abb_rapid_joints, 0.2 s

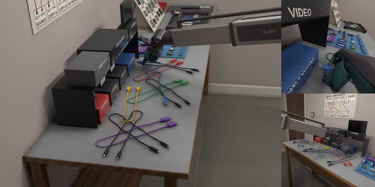R joints 18 75 280 -27 -40 87, 872 -307 25, 46 15 -88, 18 -98 -8, 0, tips 18 35 105, 19 57 104, 7 33 70, -8 29 64, -17 31 56. Torso joints 697. Base. Camera 150 1337 777, 37 -81 -46, -92 -39 -4
MoveAbsJ [18.3,75.2,280.1,-27.2,-39.8,87.5], vmax, fine, tool0;
g_MoveTo 0.0;
Set_thumb [17.7,35.1,105.1];
Set_index [19.4,57.4,103.6];
Set_middle [6.6,32.8,70.1];
Set_ring [-7.7,28.8,64.0];
Set_little [-16.6,31.3,56.1];
Set_torso [696.6];
Set_base [0.0,0.0,0.0];

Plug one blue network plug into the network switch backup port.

MoveAbsJ [17.6,74.8,284.7,-28.2,-39.7,88.7], vmax, fine, tool0;
Set_thumb [19.6,55.5,91.5];
Set_index [23.1,39.0,89.9];
Set_middle [6.6,32.3,70.0];
Set_ring [-8.1,29.0,63.2];
Set_little [-16.0,30.8,57.7];
